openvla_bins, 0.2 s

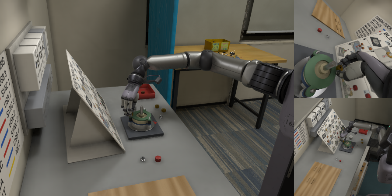R -64 58 965, -7 94 34, -39 28 -87, 11, tips 12 28 104, 20 52 105, 5 51 105, -8 34 53. Base. Camera 546, 4 -90 -43

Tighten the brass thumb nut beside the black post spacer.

128 127 128 127 188 157 0 128 128 128 128 126 128 128 128 128 128 128 128 128 128 128
